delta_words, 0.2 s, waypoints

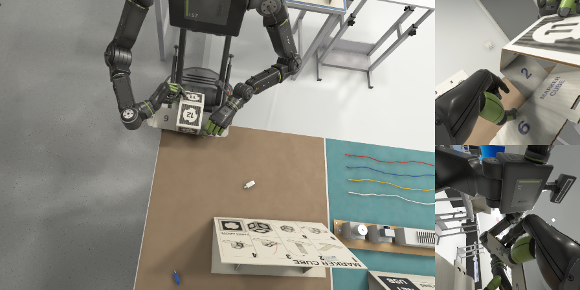R -19 996 582, 91 38 17, 8 -57 82, 0, tips 17 34 125, 24 50 126, 6 46 122, -10 43 56, -22 42 51. L 84 1067 451, -40 76 -52, 46 65 60, 23, tips 15 -20 124, 15 -73 125, 6 -43 74, -10 -40 66, -21 -39 59. Base. Camera 1101, 11 93 35, 99 -12 0

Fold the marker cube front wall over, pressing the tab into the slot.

R left 1 down 13 near 5 tipnear 12 tipleft 1t496516495i498492497m500500500r500499500l500500500 L right 1 down 8 away 1 tipaway 1 open 19t500520500i500500500m500500500r500500500l501500500 B500500500
